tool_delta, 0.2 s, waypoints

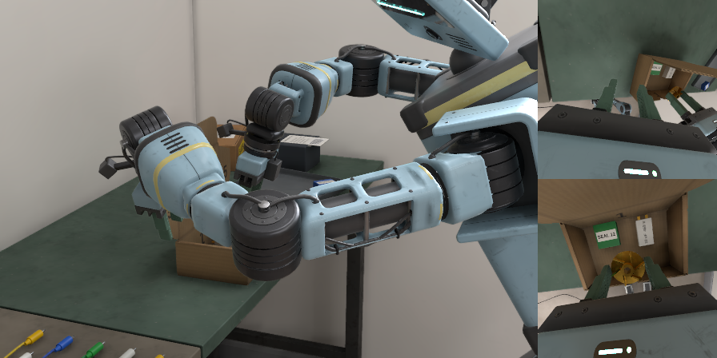R -49 567 1597, -23 97 9, 31 -1 95, 57. L -175 531 1412, 9 90 43, 34 -43 84, 36. Base. Camera 680, 0 30 95, 100 1 0

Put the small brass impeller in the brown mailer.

R494464528499501504491 L500500500 B500500500
